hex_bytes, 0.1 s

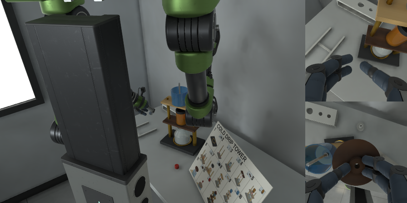R 166 541 1158, 11 99 9, 80 -4 -59, 19, tips 0 -18 144, 12 19 146, -12 17 146. L -96 719 1186, 28 82 50, 88 0 -48, 12, tips 0 15 145, 12 -14 146, -12 -14 147. Base. Camera 1690, -5 48 87, 100 10 0

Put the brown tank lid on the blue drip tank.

7F97547F87E68027FEF7B800800800800800800800800800800800800800800800E69800800800800800800800800800800800800
